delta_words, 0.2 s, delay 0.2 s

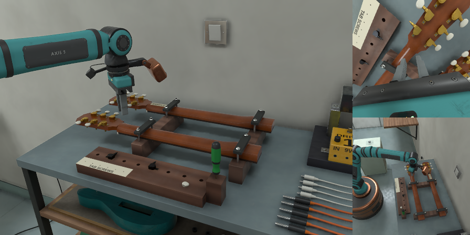R -195 419 978, 0 100 0, -44 0 90, 26. Base. Camera 555, -2 42 91, 100 4 0

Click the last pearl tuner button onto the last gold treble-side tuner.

R right 20 up 1 near 40 cw 19 close 3 B500500500
